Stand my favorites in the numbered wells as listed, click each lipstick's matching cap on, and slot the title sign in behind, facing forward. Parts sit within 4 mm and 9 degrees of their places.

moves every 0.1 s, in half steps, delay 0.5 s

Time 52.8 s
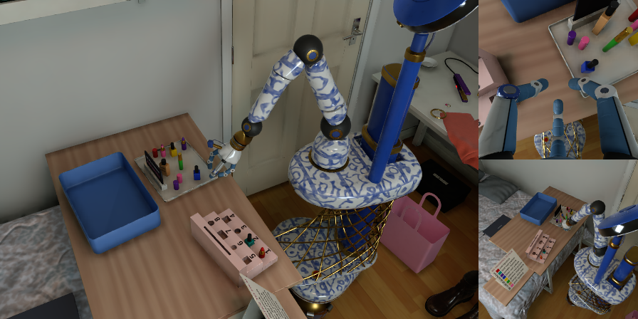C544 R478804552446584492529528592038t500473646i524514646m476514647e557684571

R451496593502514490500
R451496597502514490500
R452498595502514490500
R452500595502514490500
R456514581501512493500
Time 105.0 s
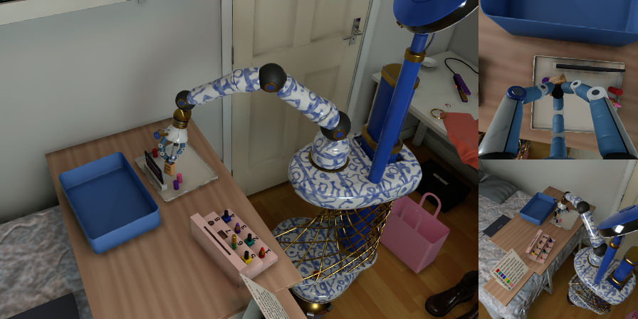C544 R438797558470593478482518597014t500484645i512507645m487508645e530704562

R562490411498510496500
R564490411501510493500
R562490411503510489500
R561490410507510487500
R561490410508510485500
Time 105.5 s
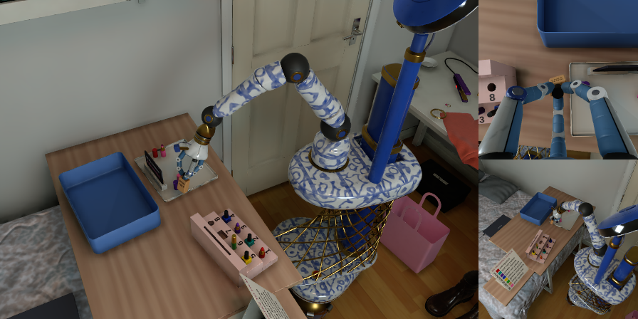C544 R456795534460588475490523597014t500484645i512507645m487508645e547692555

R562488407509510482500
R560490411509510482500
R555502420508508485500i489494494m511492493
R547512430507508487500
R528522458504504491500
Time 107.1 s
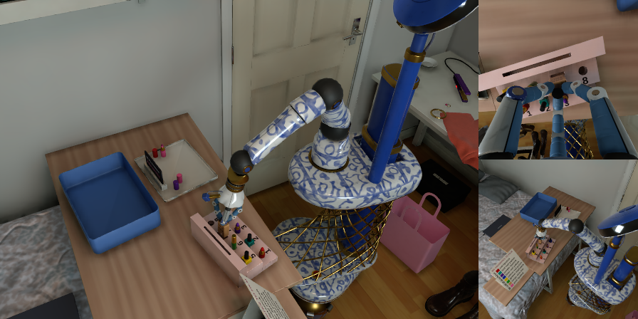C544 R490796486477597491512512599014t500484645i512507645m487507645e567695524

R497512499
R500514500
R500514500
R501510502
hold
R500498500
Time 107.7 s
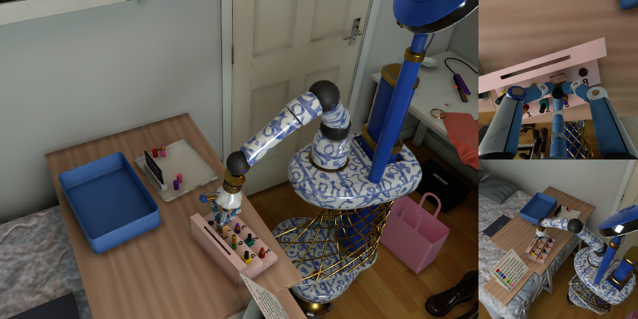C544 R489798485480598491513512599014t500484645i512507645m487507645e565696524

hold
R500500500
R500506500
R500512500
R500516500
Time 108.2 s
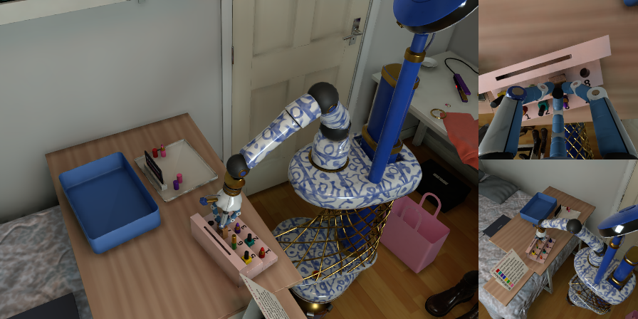C544 R489800486480598491513512599014t500484645i512507645m487507645e564697523

R500516500
hold
hold
Ri490493495
hold
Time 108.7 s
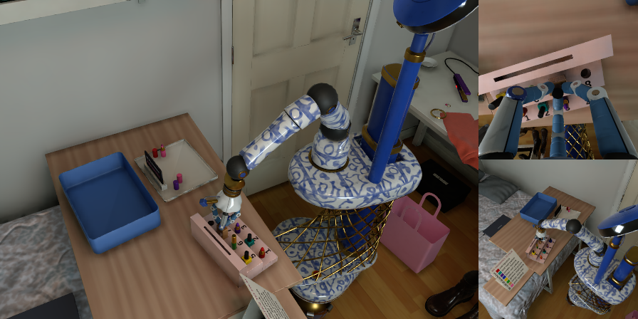C544 R489802485480598491513512599014t500484645i512507645m487507645e563698522

R500500500t500507497i492495496m509495495
Rt500502499i497498499m503498499
Rt500499500i500501500m499500500
Rt500499500i501501500m499501500
Rt500498500i502501500m498501500
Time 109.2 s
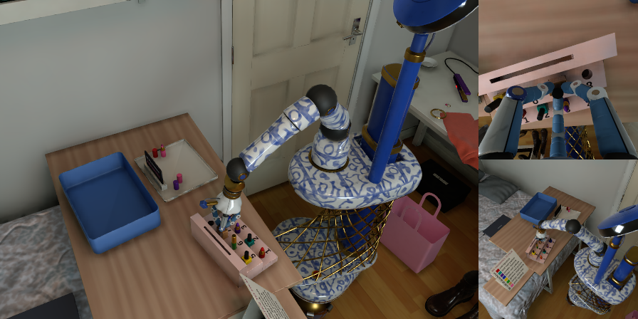C544 R489804485480598491513512599014t500484645i512507645m487507645e563699522

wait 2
Ri502501500m499501500
Rt500498500i503502500m498501500
Rt500498501i503502501m497502501
Rt500498501i503502501
Rt500498501
hold
R500498500
R498486501
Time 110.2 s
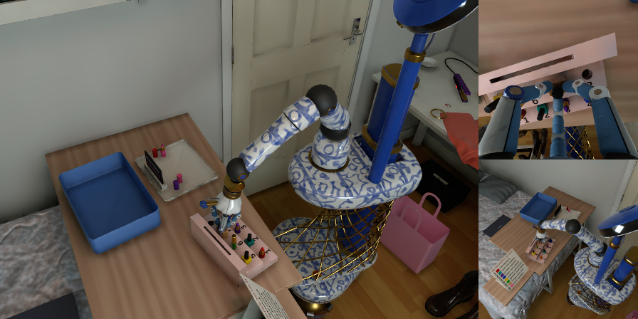C544 R489804485480598491513512599020t500481645i515508645m484509645e563699522

R498472505t500497500i503502500m497502500
R490456521499502503500t500495500i505503500m495503500
R481448541499504507500
R467464567497506513500
R457490586497508515500
R452504595497508515500
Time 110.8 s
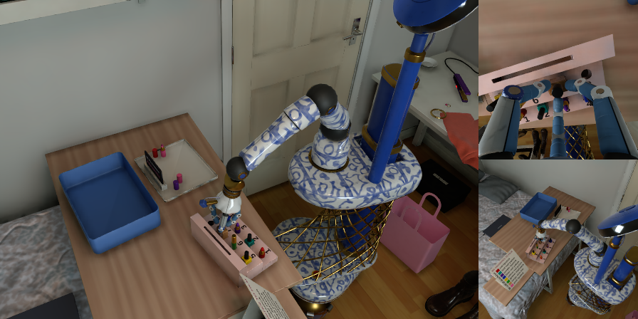C544 R489802485480598491512512599027t500478647i519511646m481511646e563698522

R451508597497508515500
R450508596495508516500
R452510595497508515500
R452508595498508514500
R450508596497510513500
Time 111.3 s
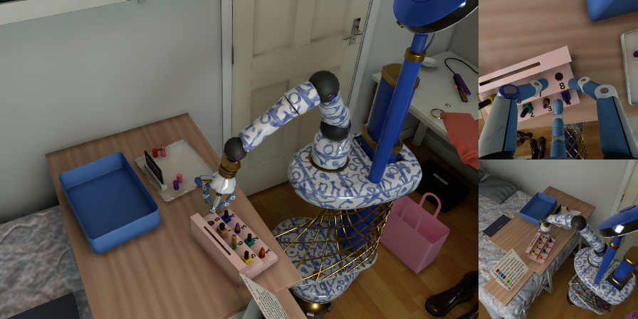C544 R480794501470595490516516597038t500473647i523513646m477514646e565692530

R450508596498510510500
R450508596497508508500
R452508595498508505500
R450508596499508503500
R451508593500508500500
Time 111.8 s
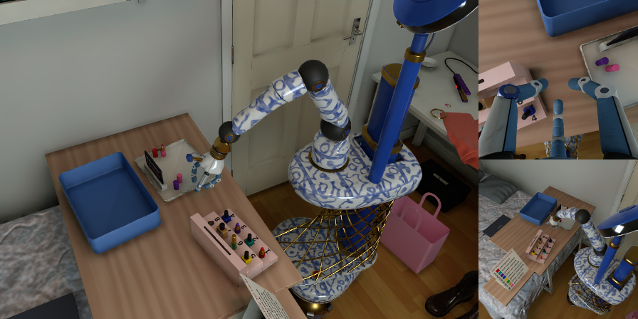C544 R466796527457590489521521595038t500473647i524513646m476514646e558690541

R451508593500508500500
R451506593499508498500
R449506594500508496500
R449508594501510493500
R449508594501510493500
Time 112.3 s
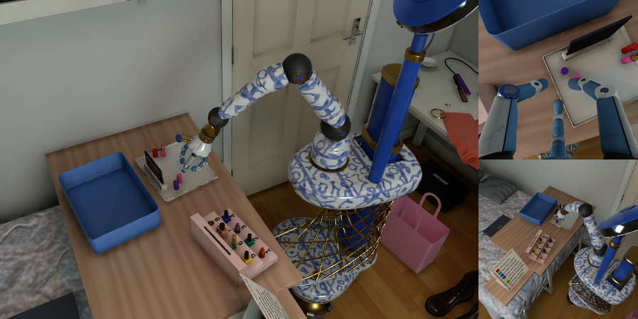C544 R452799553452587492527524593038t500473647i524513646m476514646e547692554

R449506594501508493500
R451508593501508493500
R458522580502506495500
R465536563503506496500
R480538535
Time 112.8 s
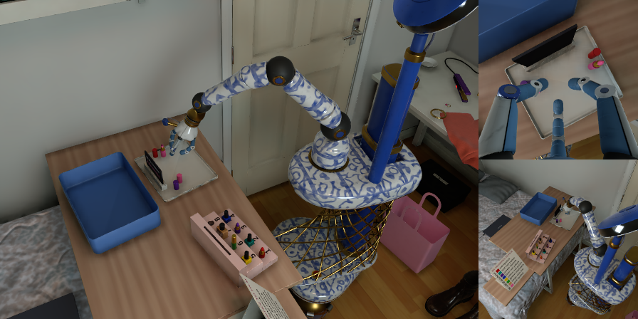C544 R439801578456590495536523591038t500473647i524513646m476514646e534700563

R493530513500502500500
R499516503
hold
hold
hold
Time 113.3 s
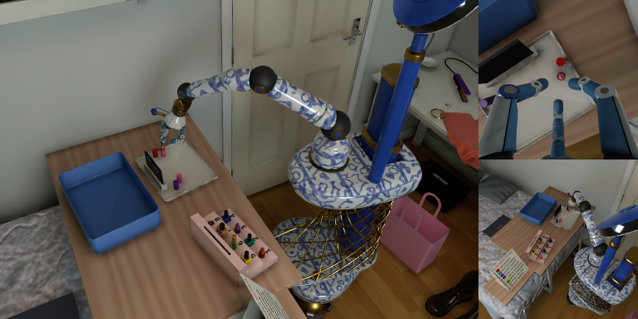C544 R427807599461592499543519588038t500473647i524513646m476514646e522714572

hold
R497510499
R493524499t500502500i498499500m502499500
R487534500t500503499i496498499m504498499
R484538499t500502500i499499500m501499500
R486536498t500501500i499500500m501499500
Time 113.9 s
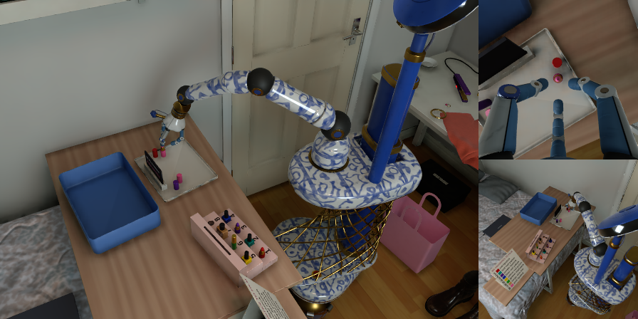C544 R427810600461592499543520588038t500473647i524513646m476514646e520717573

R487528497t500505499i494497498m506497498
R495514498t500501500i500500501m501500500
Rt500504498i495497498m506497498
Rt500499501i501501501m498501501
Rt500502499i497498499m502498499
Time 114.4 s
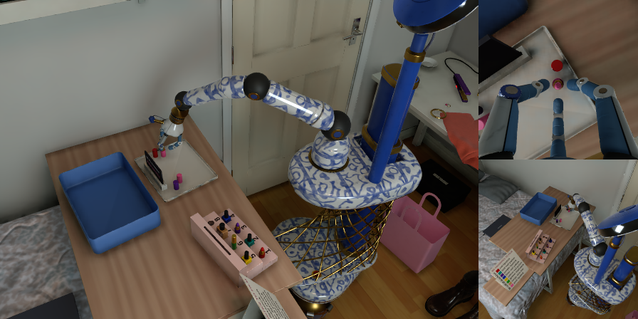C544 R424818600461592499543520588033t500475646i521512646m479512646e517723574

Rt500499501i501500501m499500501
Rt500503501i498499501m502499501
Ri498499501
Rt500504501i497498501m503499501
Rt500505500i496498500m504498500
Rt500505500i496498500m504498500
Rt500504498i496498498m504497498
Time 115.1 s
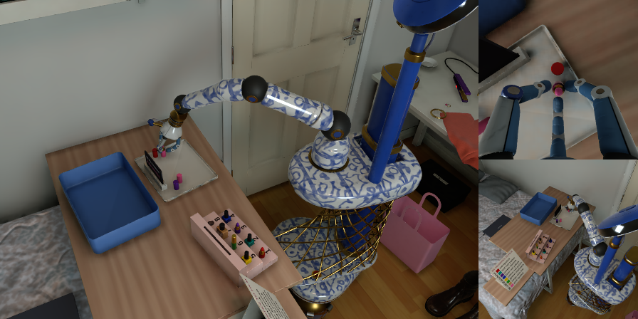C544 R423821600461592499543520588025t500479646i518510646m482510645e515726574

Rt500507496i491494495m509495495
Rt500511494i486492492m514492492
hold
Ri487492492
hold
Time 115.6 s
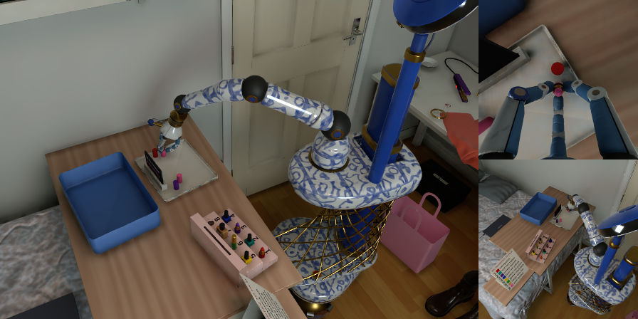C544 R423821600461592499543520588016t500484647i514509647m486509647e515726574

hold
hold
hold
R500488500
R502476495501498502500
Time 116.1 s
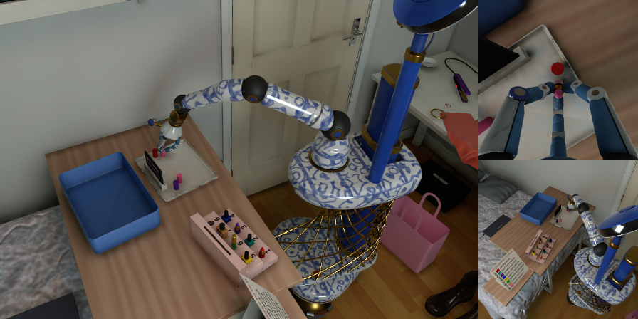C544 R423821600461592499543520588013t500486646i512508646m487507646e515726574

R516466474500496504500
R529462451499492507500
R541470431497488513500
R547480417497486515500i488491493m513493493
R550484413498486514500
R551486411498486514500
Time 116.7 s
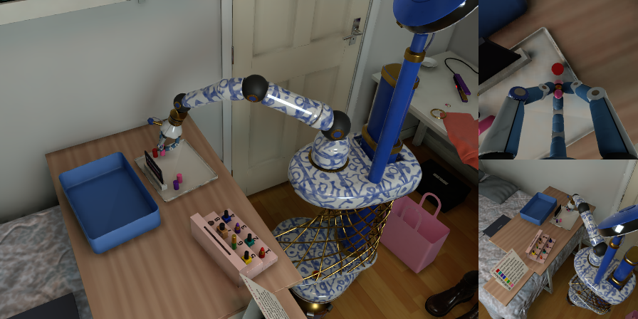C544 R423818599461592499543520588013t500486646i512508645m487507646e516724574

R551486411498486514500
R551486412499486512500
R551486411499484507500
R549486412500484504500
R547486413501486502500
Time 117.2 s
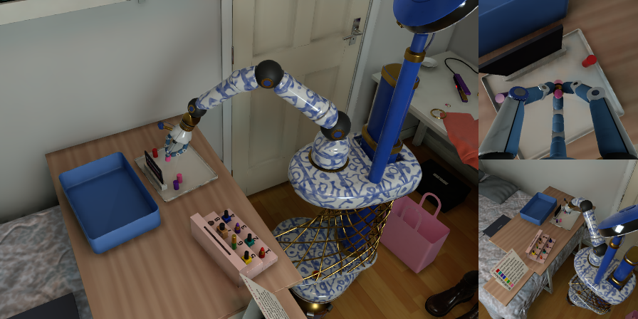C544 R434811580450587493530525592013t500486646i513508645m487507646e528707571

R548484410501486497500
R550484409502484495500
R549484412503484492500
R547484413505486488500
R547484408508486485500
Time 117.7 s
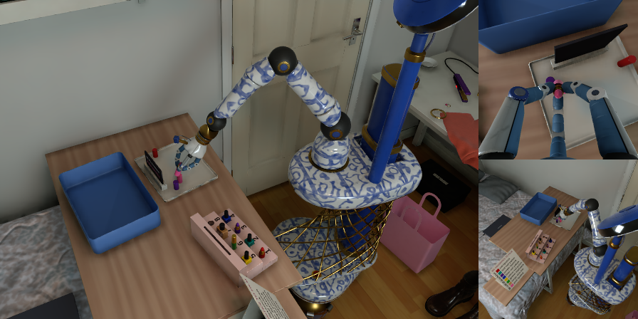C544 R447807556443581486515527595013t500486646i513507645m487507646e538697574

R547482408509486482500
R548482410508486480500
R548484410510484479500
R546488411510484479500
R542500420509488482500
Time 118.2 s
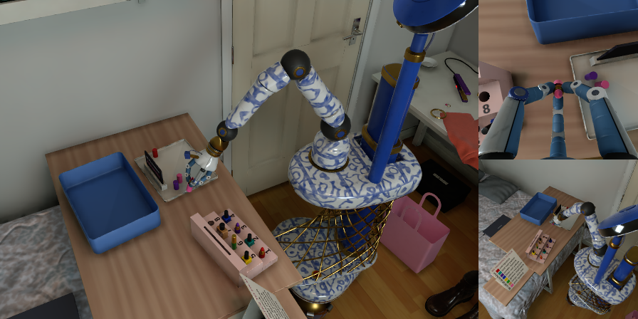C544 R461803532450584480503524597013t500486646i513507645m487507646e547691556

R534512435506490486500i488490493m514494493
R520522460
R508524485501498497500
R501514497
R500504500
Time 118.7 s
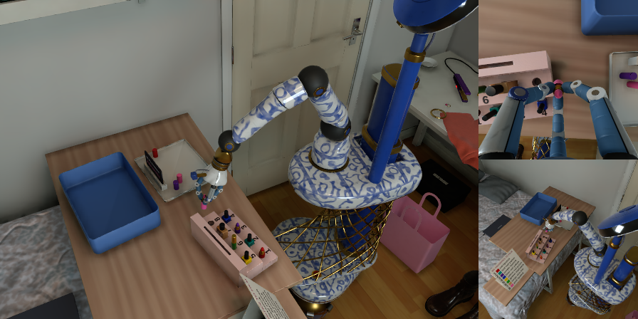C544 R475799508469593482493516598013t500486646i513507645m487507646e558692535

hold
hold
hold
hold
hold
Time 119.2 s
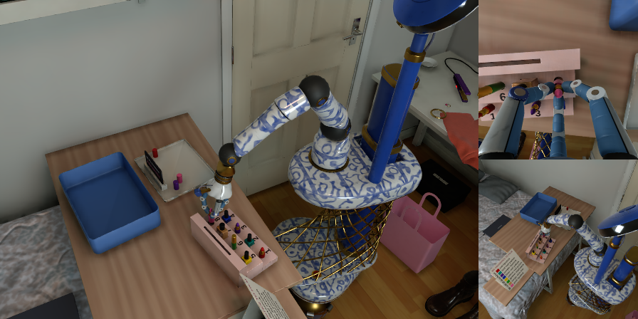C544 R480803499476596484490514599013t500486646i513507646m488508646e558696529

R498504501i486491492m512493493
R496510500499500498500
R496512500
R498512501
R501514502
R500516500
R500510500
hold
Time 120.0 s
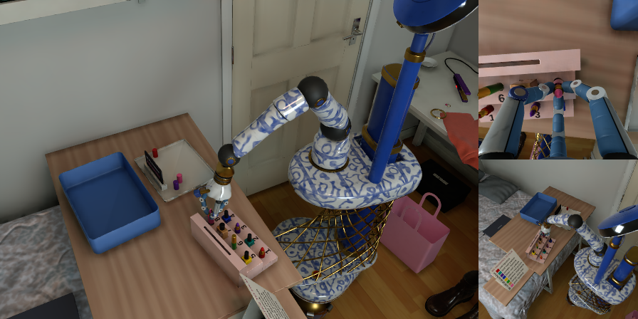C544 R479805499476596484490514598013t500486646i513507646m488507646e557696529

hold
hold
R500506500
R500514500
R500518500
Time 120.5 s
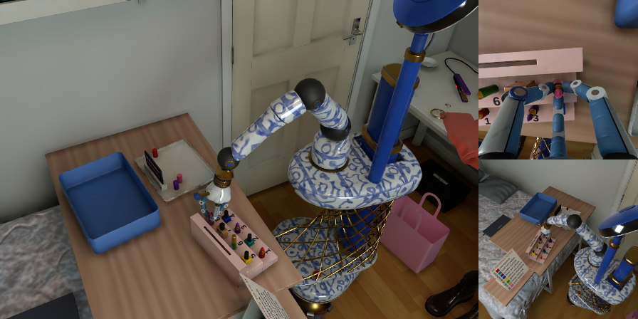C544 R479808499476596484490514598013t500486646i513507646m488507646e555698529

R500516500
R500508500
hold
R500500500
hold
Rt500508497i490494495m509494495
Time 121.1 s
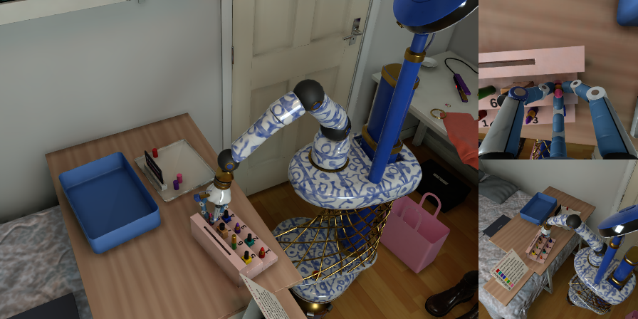C544 R479811499477596484490514598013t500486646i513507646m488507646e554699528

Rt500503499i496498498m503498498
Rt500499500i501500500m500501500
Ri501501500m499501500
Rt500498500i502501500m499501500
Rt500498500i502501500m498501500
Rt500497500i502501500m498501500
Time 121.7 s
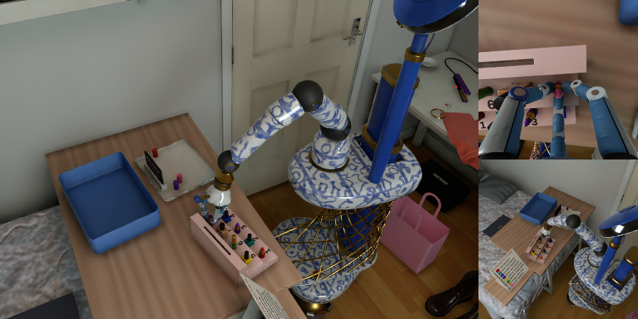C544 R479812499476596484490514598013t500485646i513507646m488507646e553699528

hold
Rt500498500m498501500
Ri501501500m498501500
Rt500499500
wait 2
R500486500
R499470503t500496500i503502500m496502500
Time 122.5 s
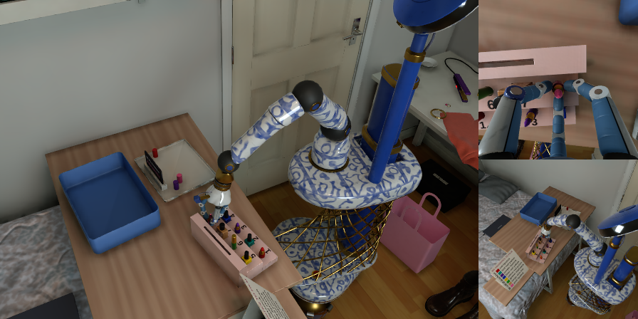C544 R479812499476596484490514598022t500480646i517509646m484510646e553699528

R496444509499500503500t500492500i507504500m493504500
R487430523498502505500
R472446551495508512500
R457478578492514515500
R447498593492516520500
R446506596490516521500
R448508595490514521500
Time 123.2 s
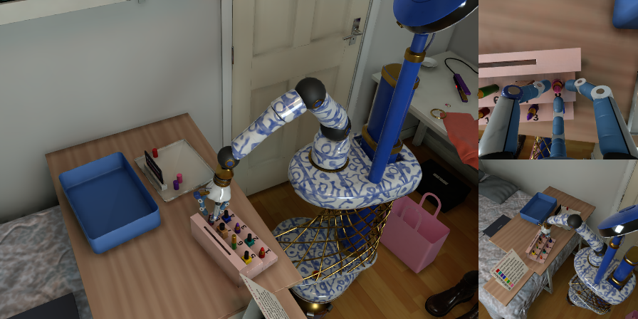C544 R479805499476596483490514598030t500476646i520511646m480512646e556696530

R446510596492514520500
R446510596493516517500
R448508595494516514500
R446508596497516511500
R445508594497516506500
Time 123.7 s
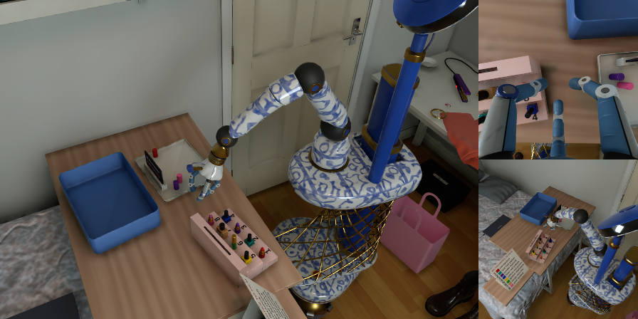C544 R467799519460590480498521598040t500472646i524514646m476514646e554691542

R445508594496516502500
R445508594497514499500
R446508591498514496500
R444508592501516493500
R444506592502516490500
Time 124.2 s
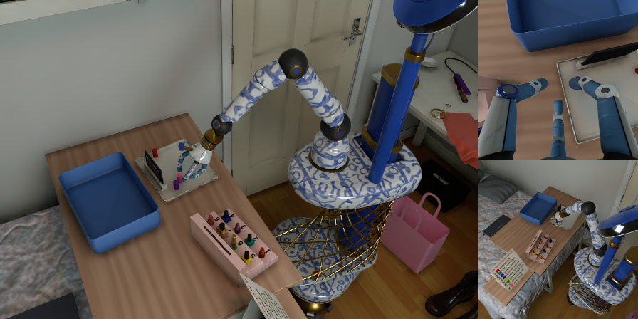C544 R451801545445582482509527596040t500472646i524514646m476514646e543693563

R444506592503516487500
R444506592503516487500
R445510589503516487500
R451522579502514490500
R461534563501510493500
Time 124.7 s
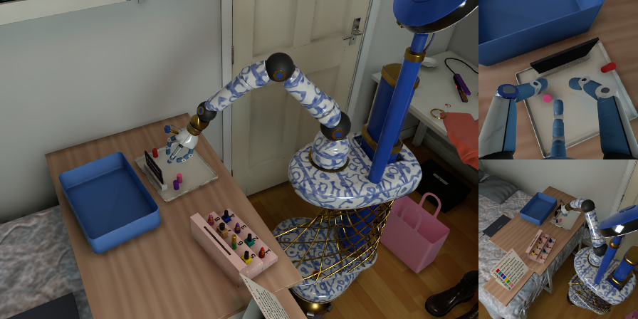C544 R436804570445583489523528593040t500472646i524514646m476514646e533701568

R477536539
R491530514502502499500
R498516501
hold
hold
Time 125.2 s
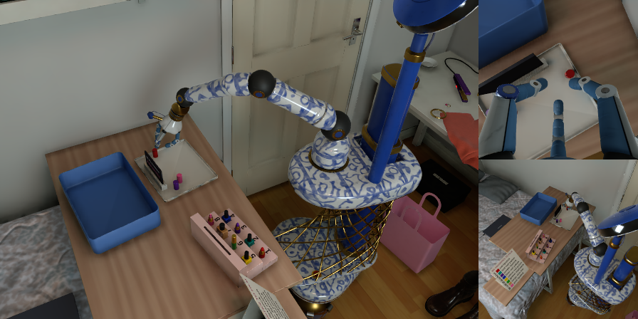C544 R422807594455589497539523589040t500472646i524514646m476514646e519718569

R502498499
hold
hold
R496510500
R491524500t500502500i498499500m501499500
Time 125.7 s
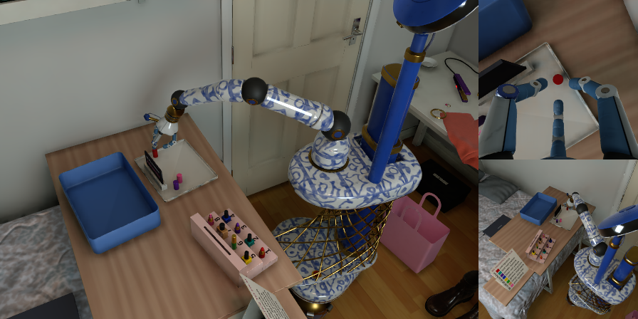C544 R418814599457590499542521588040t500472646i524514646m476514646e515726572

R484534499i496498499m503498499
R481538498t500501500i499499500m501499500
R484534499t500501500i499499500
R488526499t500505498i494497498m505497498
R493514499t500500501i501501500m500500501
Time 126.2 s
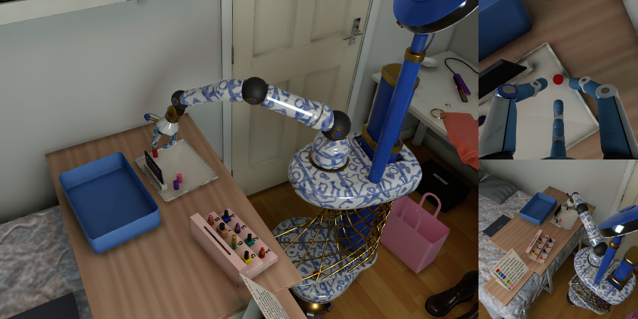C544 R418815599457590499542522588040t500472646i524514646m476514646e515726572

Rt500503499i495498499m504497499
Rt500499501i501501501m499501501
Rt500502500i499499500m502499500
Rt500505499i495497498m506497498
Rt500503501i498498501m502498501
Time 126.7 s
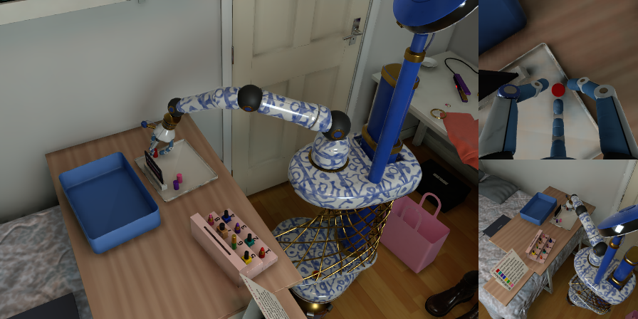C544 R414823599457590499542521588034t500475646i521512646m478513646e511735573

Rt500503500m502499501
Rt500503501i499499502m501499502
Rt500502500i499500500
Rt500504498i494497497m506497497
Rt500509496i488493494m512493494
Rt500512495i485492493m515492492
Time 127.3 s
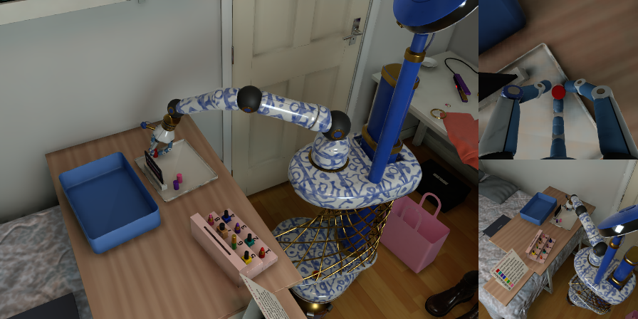C544 R414824599457590499542522588023t500480646i517510645m483510645e511736573

Rt500510496i487492494m513493493
hold
Ri488492493m512493493
hold
hold
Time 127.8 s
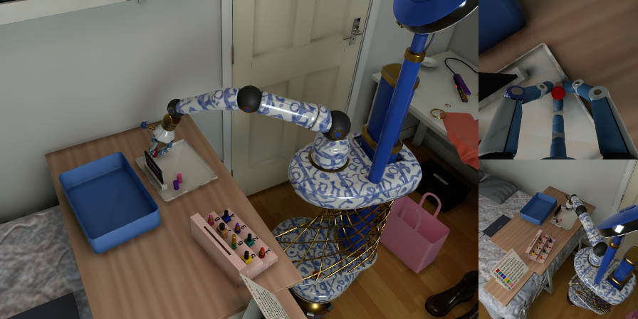C544 R414824599457590499542522588017t500483645i514508645m486508646e511736573

R500486500t500516492i480488487m519488488
R503470496t500522487i473484480m526485480
R518454482499498503500m527484480
R533446463498494505500t500522487
R551456442499490507500m526485481
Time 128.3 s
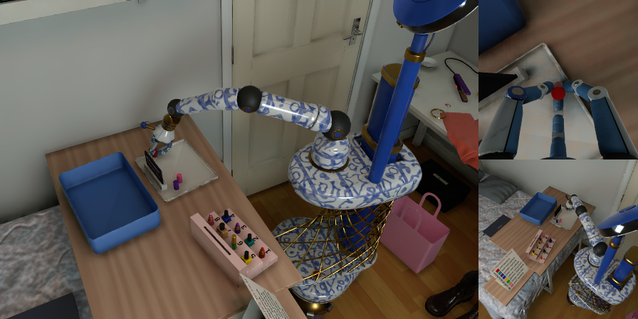C544 R414824599457590499542522588016t500484646i514508645m486508645e511736573

R562476425499488507500
R569488417500486509500
R571490416500486509500
R572490418499486507500
R570490418497486508500
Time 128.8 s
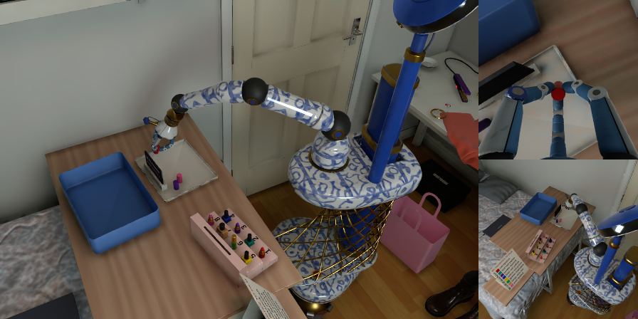C544 R419814593454589497539523589015t500484645i514508645m487508645e515725570

R570492418497486508500
R570492421497488508500
R570492418498486505500
R570490418500486504500
R569490417499486503500
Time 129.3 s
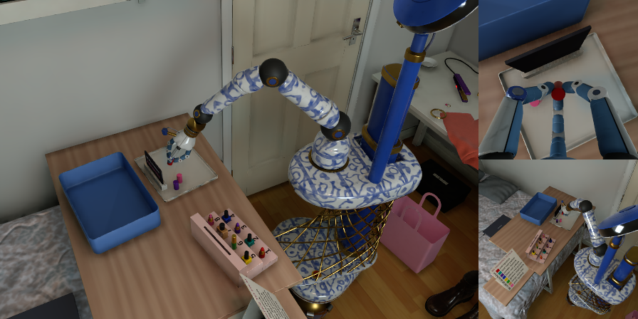C544 R437810571447584491525526593015t500485645i514508645m487508645e529704568

R567490416498486501500
R567490416500486500500
R568490418501486497500
R569490417502486495500
R568490418505486493500
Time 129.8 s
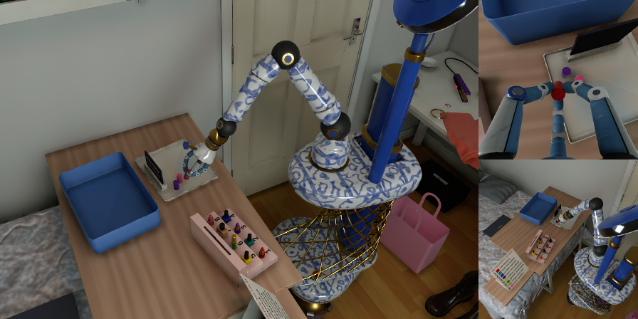C544 R457807549442580484511527596015t500485645i514508645m487508645e540696581

R569488415506486490500
R567486416505486488500
R562488420505488488500e526488459
R561490423507488487500e503498489
R563492422508488485500
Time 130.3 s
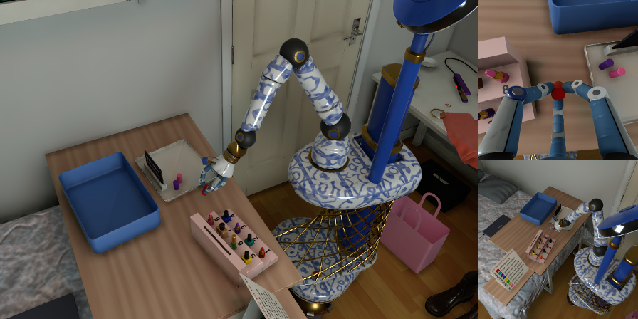C544 R474805528445581478500526596015t500485645i514508645m487508645e546691576

R569492419507486483500
R569490417507486483500i474483479
R569490417507486483500
R569490415507486483500
R565490417507486483500
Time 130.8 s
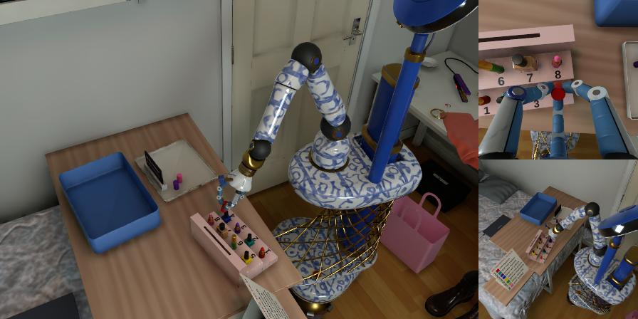C544 R492802507456587477491520597015t500485645i514508645m487508645e555686562

R561498423508488485500
R554510434507490487500
R534520457503494492500
R513526482
R503520496499498498500
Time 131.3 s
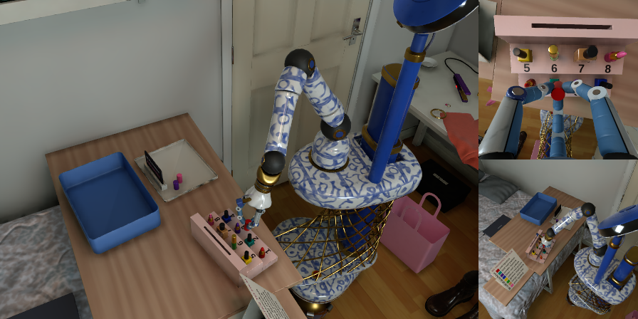C544 R511799484472594480481515597015t500484645i513507645m487508645e549690558

hold
R498500501500500500500
hold
hold
hold
